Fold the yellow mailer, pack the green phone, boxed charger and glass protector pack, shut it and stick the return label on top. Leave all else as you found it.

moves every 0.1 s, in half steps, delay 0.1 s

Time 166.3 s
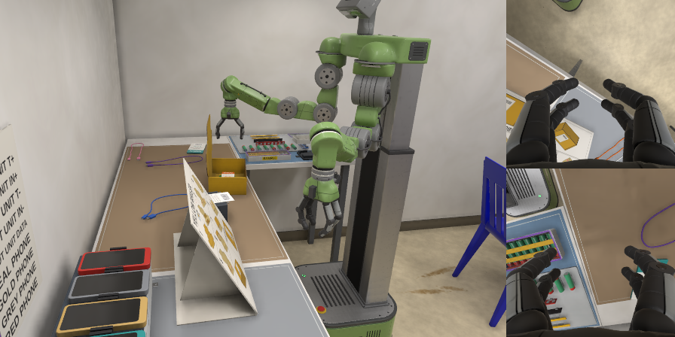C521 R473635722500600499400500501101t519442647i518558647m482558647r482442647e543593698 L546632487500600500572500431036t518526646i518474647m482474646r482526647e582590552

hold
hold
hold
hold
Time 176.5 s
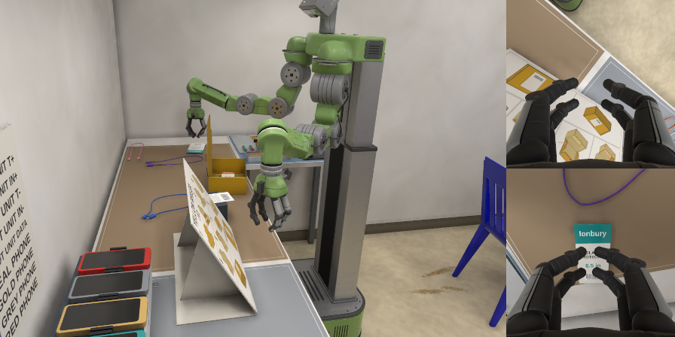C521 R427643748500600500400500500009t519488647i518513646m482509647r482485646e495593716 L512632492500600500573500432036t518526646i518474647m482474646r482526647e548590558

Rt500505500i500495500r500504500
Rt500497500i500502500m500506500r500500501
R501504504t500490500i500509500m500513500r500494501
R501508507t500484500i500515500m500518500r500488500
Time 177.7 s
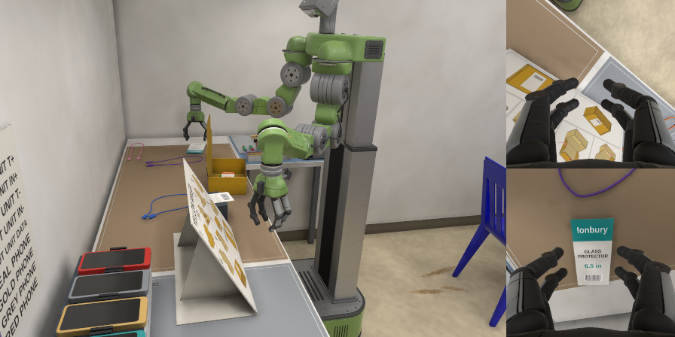C521 R426648752500600500400500501085t519449647i518550647m482550647r482450647e495595717 L512632492500600500573500432036t518526646i518474647m482474646r482526647e548590558

R502512510
R500512508500502500500
R500512508
R501512507
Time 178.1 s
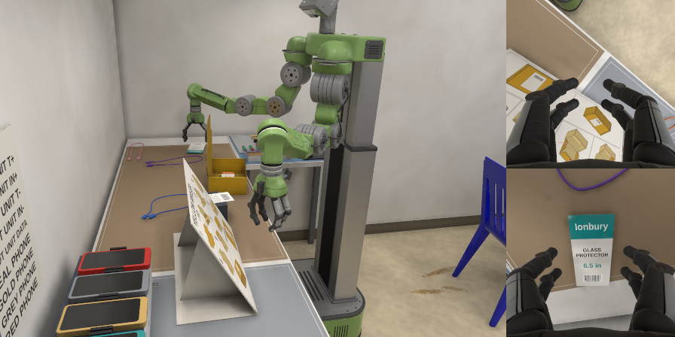C521 R426651753500600500400500501098t519443647i518557647m482557647r482443647e494595718 L512632492500600500573500432036t518526646i518474647m482474646r482526647e548590558

R501512507
R500512508
R502510510
R502512510
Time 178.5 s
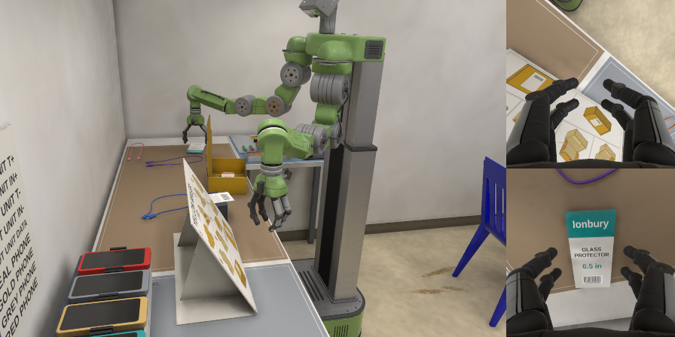C521 R425653755500600500400500501099t519443647i518557647m482557647r482443647e493596719 L512632492500600500573500432036t518526646i518474647m482474646r482526647e548590558

R500510508501502501500
R501512507
R501522504
R501530501
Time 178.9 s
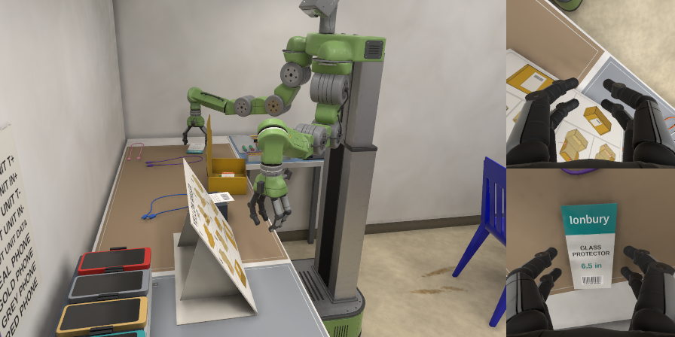C521 R425656757500600500400500502099t519443647i518557647m482557647r482443647e493597720 L512632492500600500573500432036t518526646i518474647m482474646r482526647e548590558

R501532499
R501524499
R503514500
R501504501
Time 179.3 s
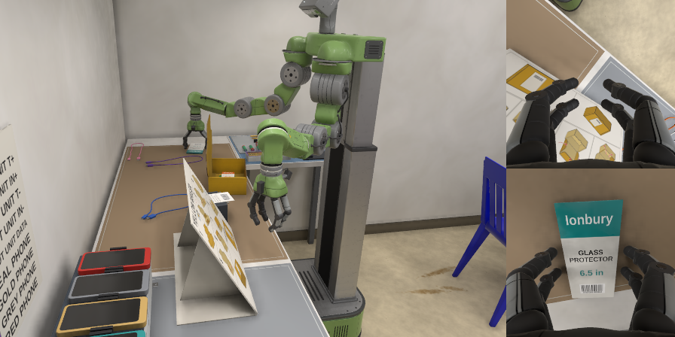C521 R425662757500600500400500502099t519443647i518557647m482557647r482443647e493599720 L512632492500600500573500432036t518526646i518474647m482474646r482526647e548590558

hold
hold
Rt500504500i500498500m500499500r500501500
Rt500507500i500496500m500496500r500504500
Rt500506500i500495500
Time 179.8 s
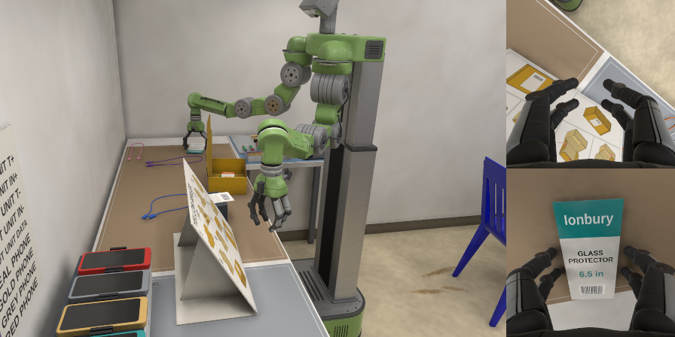C521 R425663757500600501400500502098t519444647i518557647m482557647r482443647e493599720 L512633492500600500573500432036t518526646i518474647m482474646r482526647e548590558

Rt500502500i500495500m500496500r500504500
Ri500495500m500496500r500505500
Ri500495500m500495500r500505500
Rt500501500i500495500r500505500
Rt500502500i500494500m500495500r500505500
Rt500503500i500494500m500495500r500505500
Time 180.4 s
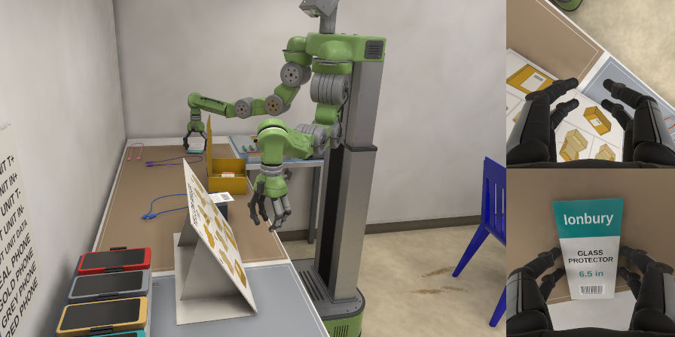C521 R425663757500600501400500502086t519449647i518550646m482552647r482448646e493599720 L512633492500600500573500432036t518526646i518474647m482474646r482526647e548590558

Ri500494500m500495500r500506500
Rt500498500i500499500m500495500r500506500
Rt499500500i500497500m500497500r500503500
Rt500505500i500491500m500492500r500508500
Rt500508500i500487500m500488500r500512500
hold
Rr500512500
hold
Ri500489500
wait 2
R503498500
R503494500
R503486500
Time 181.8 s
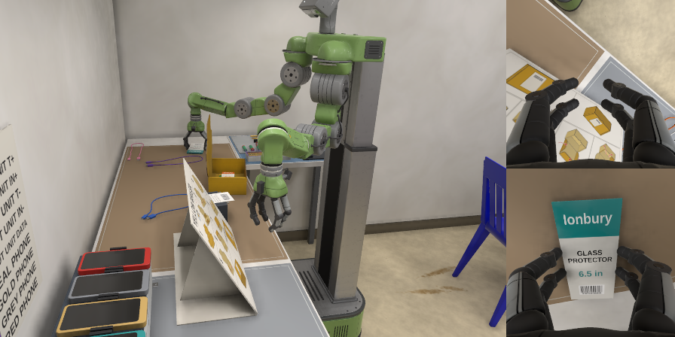C521 R425662757500600500400500502081t519451647i518547646m482548646r482452646e493599720 L512633492500600500573500432036t518526646i518474647m482474646r482526647e548590558

R501480499
R500476500
R503478500
R503478500
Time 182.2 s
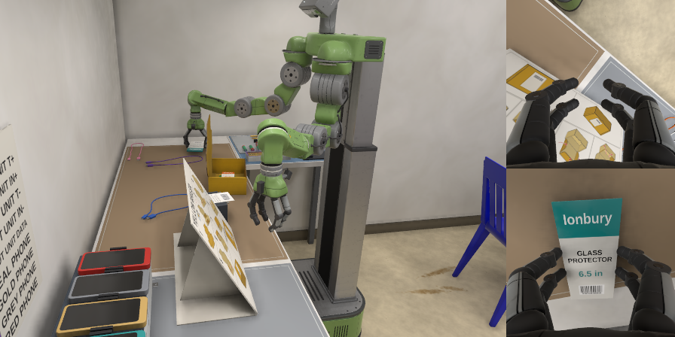C521 R425660757500600500400500502080t519451647i518547646m482548646r482452646e493598720 L512632492500600500573500432036t518526646i518474647m482474646r482526647e548590558

R503480500
R500486500
hold
hold
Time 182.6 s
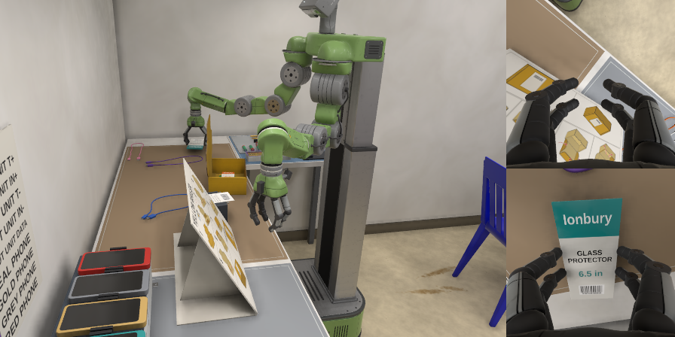C521 R425656757500600500400500502080t519451647i518547646m482548646r482452646e493596720 L512632492500600500573500432036t518526646i518474647m482474646r482526647e548590558

R503498500
R504494499
R503468489
R501440473
R498440445499498501500
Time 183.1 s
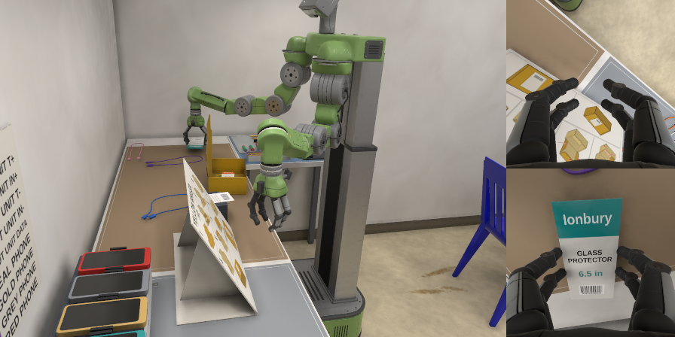C521 R425654756500600500400500502080t519451647i518547646m482548646r482452646e493596720 L512632493500600500573500432036t518526646i518474647m482474646r482526647e548590558

R501462419499496499500
R498476405499496499500e509504453
R498480402499496499500e507508456
R498482402499496499500e507502456 Le499502499
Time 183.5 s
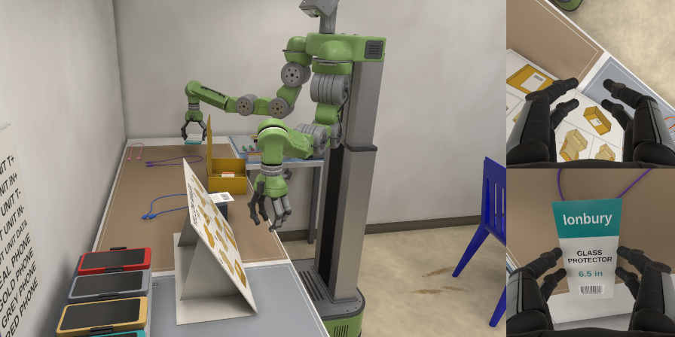C521 R425645745500600500400500501080t519451647i518547646m482548646r482452646e495594713 L512632492500600500573500432036t518526646i518474647m482474646r482526647e548590558

R498484402499496499500
R499484404
R499484404499496499500
R499482404
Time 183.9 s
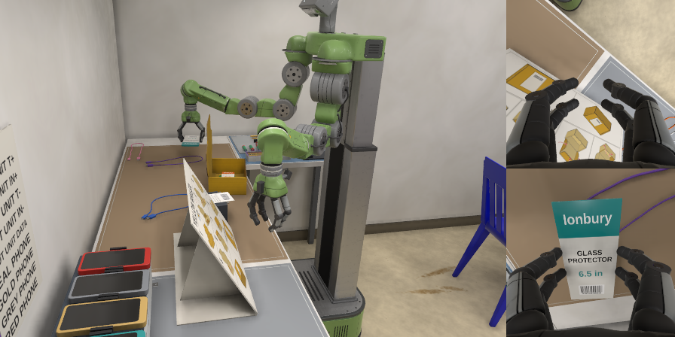C521 R424642722500600500400500498080t519451647i518547646m482548646r482452646e497594703 L512632492500600500573500432036t518526646i518474647m482474646r482526647e548590558

R498482408499496499500
R499488438
hold
hold
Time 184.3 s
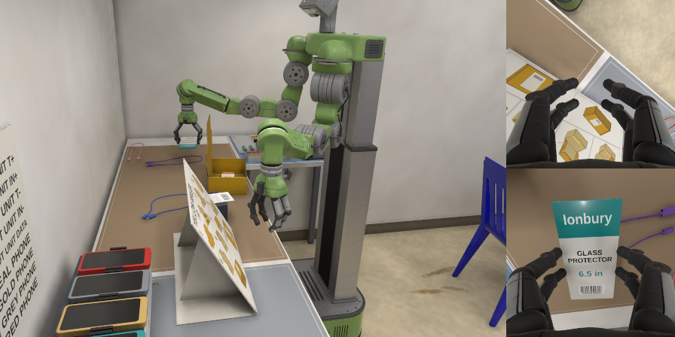C521 R423638706500600501400500496080t519451647i518547646m482548646r482452646e498592696 L512633492500600500573500432036t518526646i518474647m482474646r482526647e548590558

R501498504499500501500
hold
hold
hold
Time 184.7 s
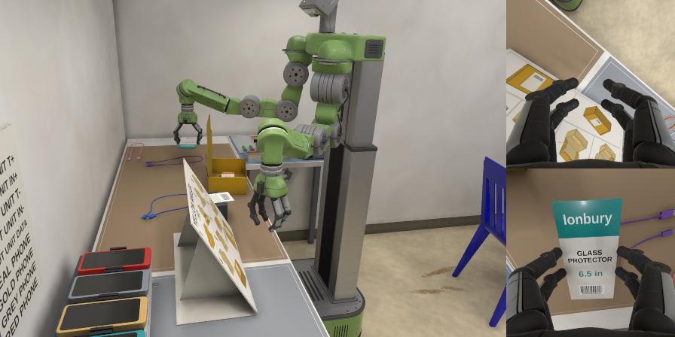C521 R423638704500600500400500496080t519451647i518547646m482548646r482452646e498592696 L512632492500600500573500432036t518526646i518474647m482474646r482526647e548590558

B493501496
B479504488
B463508478
R514492503 B451511470
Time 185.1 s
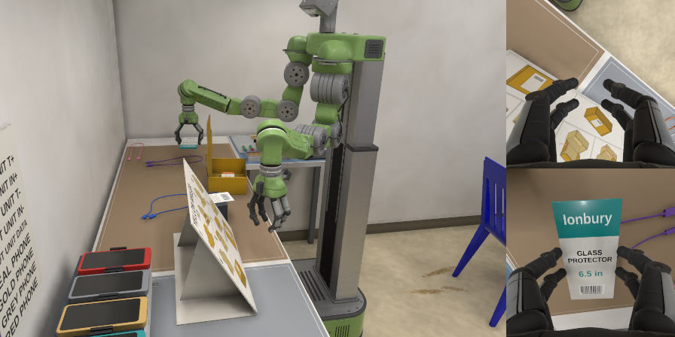C521 R425639706501600500400501497080t519451647i518547646m482548646r482452646e502592697 L512633493501600500572500431036t518526646i518474647m482474646r482526647e550590558

B444512466
B442512466
B446511468
B456510473
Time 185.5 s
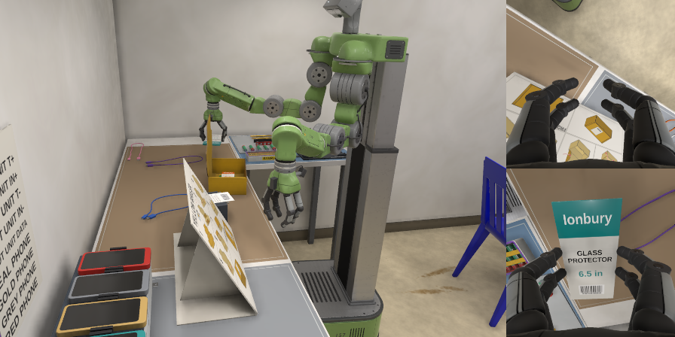C521 R456638719499600500400499506080t519451647i518547646m482548646r482452646e529592703 L523632499499600500566500425036t518526646i518474647m482474646r482526647e565590560

B470507481
B486503491
hold
hold
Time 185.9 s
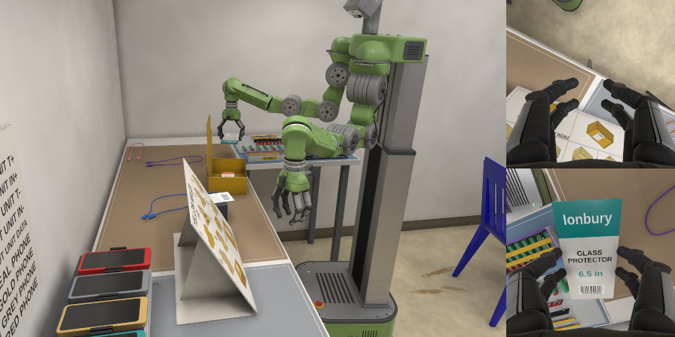C521 R474638725499600500401499512080t519451647i518547646m482548646r482452646e546592705 L528632502499600500561500421036t518526646i518474647m482474646r482526647e573590561

hold
hold
hold
hold
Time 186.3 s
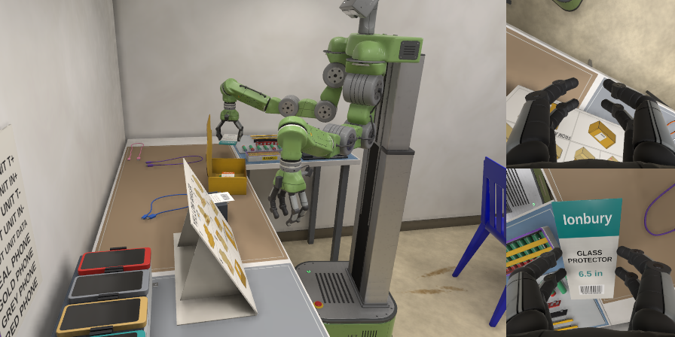C521 R472639726500600500401500512080t519451647i518547646m482548646r482452646e546592705 L526633502500600500561500421036t518526646i518474647m482474646r482526647e573590561

hold
hold
hold
hold
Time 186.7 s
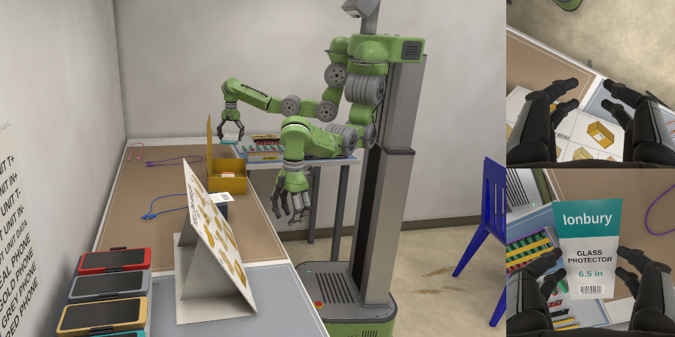C521 R473638726500600500401500512080t519451647i518547646m482548646r482452646e546592705 L527633502500600500561500421036t518526646i518474647m482474646r482526647e573590561

R507496459500498500500
R509494416500496500500
R510494392500494500500
R510494392500494500500
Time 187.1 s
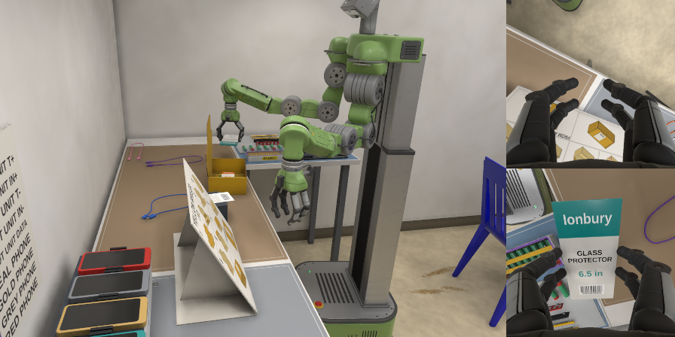C521 R474638718500600500401500510080t519451647i518547646m482548646r482452646e548592702 L527632502500600500561500421036t518526646i518474647m482474646r482526647e573590561

R509496394
R509496397499496499500
R509496397497494500500e504498462
R510496395497494500500e501500462
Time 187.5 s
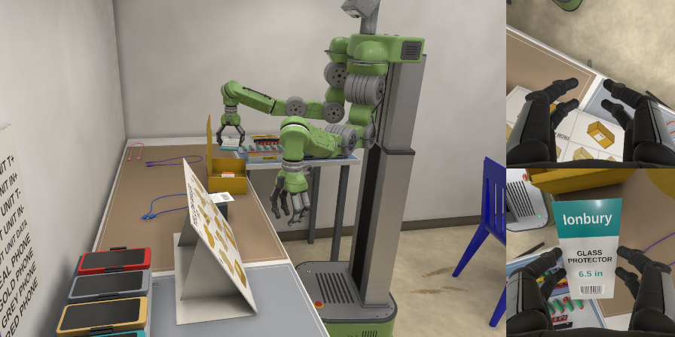C521 R475637696500600501400500507080t519451647i518547646m482548646r482452646e550591693 L527633502500600500561500421036t518526646i518474647m482474646r482526647e573590561

R510496395500494500500e500498460
R510494395500494500500e497492460
R509496397499494499500e494492460
R509496397497494500500
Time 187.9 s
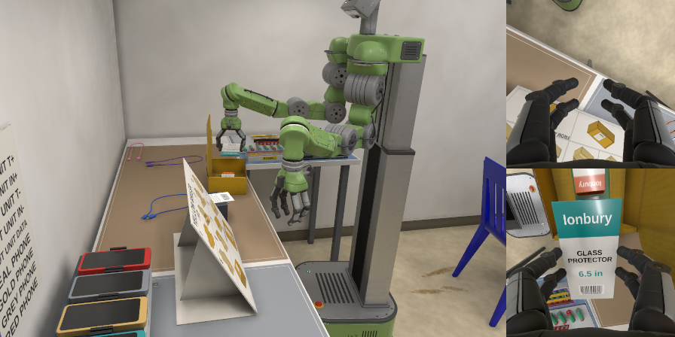C521 R476637674500600501400500503080t519451647i518547646m482548646r482452646e551591685 L527633502500600500561500421036t518526646i518474647m482474646r482526647e573590561

R507494395
R510494395497496500500
R509494397500494500500
R509494402499494501500
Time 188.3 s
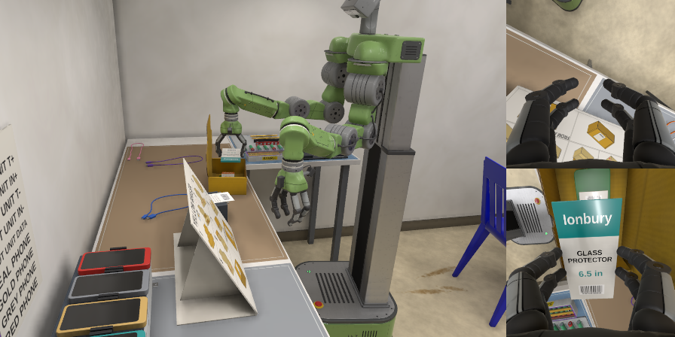C521 R478636652500600500400500499080t519451647i518547646m482548646r482452646e549588676 L527633502500600500561500421036t518526646i518474647m482474646r482526647e573590561

R506496439
R504498479
hold
R503498506
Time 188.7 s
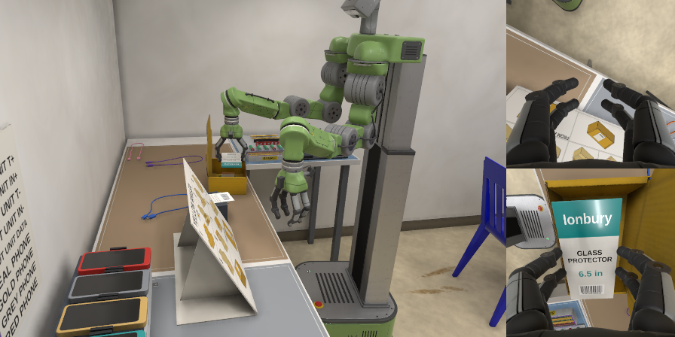C521 R478636638500600500400500497080t519451647i518547646m482548646r482452646e548586670 L527633502500600500561500421036t518526646i518474647m482474646r482526647e573590561

R501502504
R490520502
R482542502499498499500
R484564502
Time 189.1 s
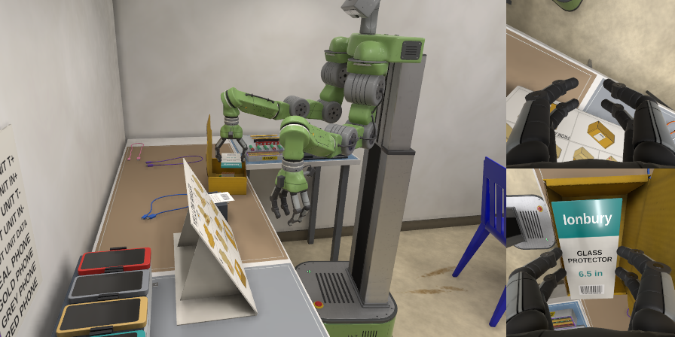C521 R478637638500600500400500497080t519451647i518547646m482548646r482452646e547587670 L527633502500600500561500421036t518526646i518474647m482474646r482526647e573590561

R494572503
R503562503e503540500 Le499498499
R503542503t500505500i501492500m501492500r501509500
R503520503t500502500i500497500m500497500r500503500
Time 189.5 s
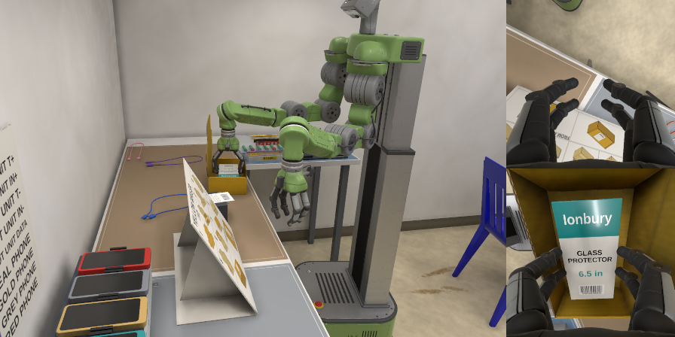C521 R475650638501600499400501496080t519451647i518547646m482548646r482452646e546593670 L527633502500600500561500421036t518526646i518474647m482474646r482526647e573590561

Rt500499500i500501500m500501500r500499500
Rt500499500i500501500m500501500r500499500
Rt500498500i500502500m500502500r500498500
Rt500498500i500502500m500502500r500498500
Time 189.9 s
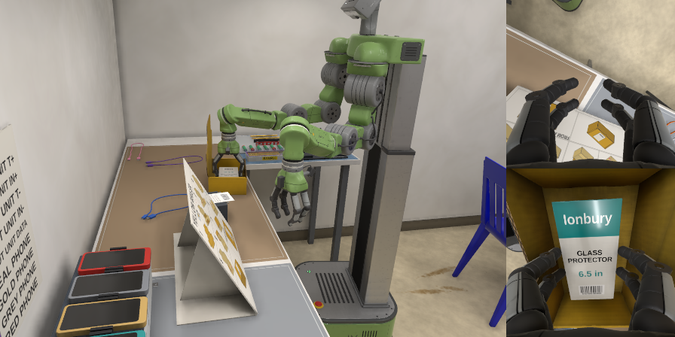C521 R475653638500600499400500496084t519449647i518549646m482549646r482450646e546595670 L527633502500600500561500421036t518526646i518474647m482474646r482526647e573590561

Rt500495500i500507500m500506500r500494500
Rt500496500i500506500m500505500r500496500
Rt500498500
hold
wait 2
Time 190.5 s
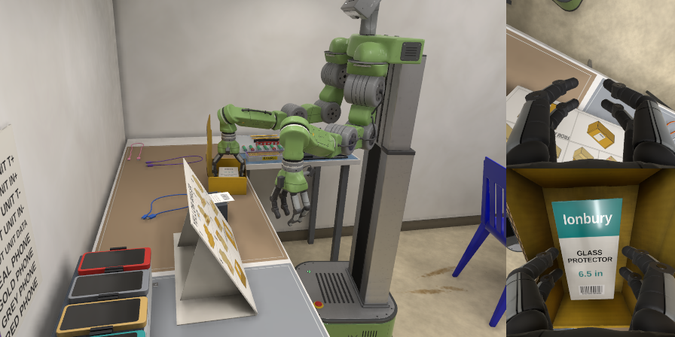C521 R475653638500600499400500496094t519445647i518555646m482555647r482445646e546595670 L527633502500600500561500421036t518526646i518474647m482474646r482526647e573590561

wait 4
R504464501 L486498526513502510500i500502499r500499500
R507428501t500505500i500497500m500497500r500504500 L468498550526504517500t500493499i500511497m500510498r500490498
R518404504499498501500t500511500i500491500m500491500r500509500 L461498563533506521500t500498500i500503500m500502500r500498500
R528410511497494503500t500513499i500488500m500488500r500513500 L460498564534506522500t500495499i500507499m500507499r500493499e497492494
